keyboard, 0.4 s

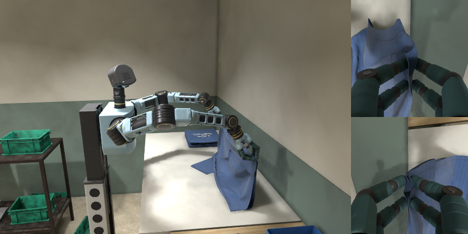R 361 519 1132, 57 82 6, -82 57 -8, 1, tips 19 -10 129, 19 7 128, -19 8 128, -19 -9 129. L 314 526 1718, 58 81 5, 81 -58 8, 1, tips 19 10 129, 19 -7 128, -19 -7 129, -19 9 130. Base. Camera 801, -1 27 96, 100 2 0

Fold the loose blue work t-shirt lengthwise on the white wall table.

R> x1 L> f1 x1
